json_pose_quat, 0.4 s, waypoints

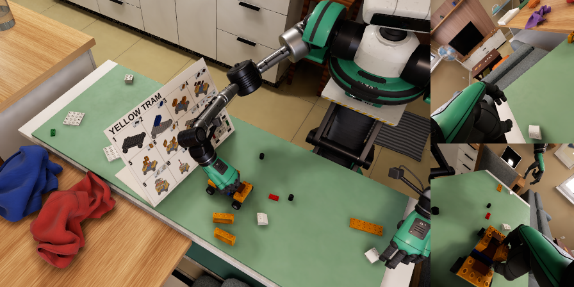R 602 -233 80, -3 -1 -100, -2 100 -1, 17, tips 15 24 124, 15 67 125, 7 45 63, -10 43 56, -22 41 51. L 582 234 163, 0 -1 -100, -100 6 0, 39, tips 15 -20 125, 24 -74 126, 6 -74 126, -10 -40 66, -21 -39 59. Base. Camera 1104 48 1017, -52 -34 -78, -54 84 0
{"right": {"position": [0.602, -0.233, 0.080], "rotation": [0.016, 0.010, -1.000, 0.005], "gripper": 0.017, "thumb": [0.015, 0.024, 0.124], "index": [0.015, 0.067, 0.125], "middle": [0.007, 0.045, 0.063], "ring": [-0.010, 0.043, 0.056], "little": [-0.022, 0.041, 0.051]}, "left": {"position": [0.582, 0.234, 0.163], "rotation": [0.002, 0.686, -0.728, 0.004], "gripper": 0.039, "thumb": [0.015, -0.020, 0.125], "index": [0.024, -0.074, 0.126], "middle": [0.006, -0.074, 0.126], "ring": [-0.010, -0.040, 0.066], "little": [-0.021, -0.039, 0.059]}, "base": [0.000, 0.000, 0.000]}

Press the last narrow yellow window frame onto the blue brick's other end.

{"right": {"position": [0.602, -0.233, 0.081], "rotation": [0.015, 0.010, -1.000, 0.005], "gripper": 0.022, "thumb": [0.015, 0.020, 0.124], "index": [0.015, 0.071, 0.125], "little": [-0.021, 0.041, 0.051]}, "left": {"position": [0.582, 0.235, 0.163], "thumb": [0.015, -0.020, 0.124], "index": [0.024, -0.074, 0.125], "middle": [0.006, -0.074, 0.125], "little": [-0.021, -0.039, 0.060]}}
